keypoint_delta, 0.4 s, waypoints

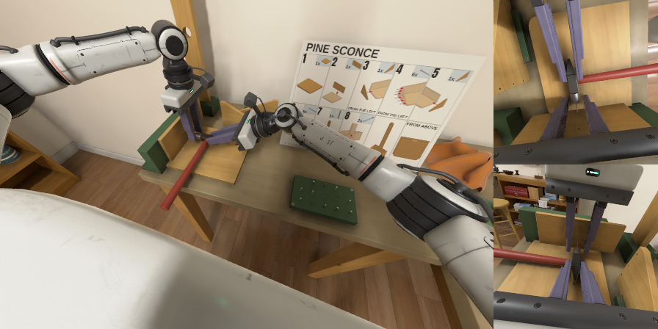R -112 380 409, -84 48 25, 29 0 96, 20. L -173 375 427, -3 100 1, -29 0 -96, 34. Base. Head 20 52. Camera 416, 0 79 62, 100 0 0

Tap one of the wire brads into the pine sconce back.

R495500500503494518491495479 L513504496500501501500500501 B500500499 E499500
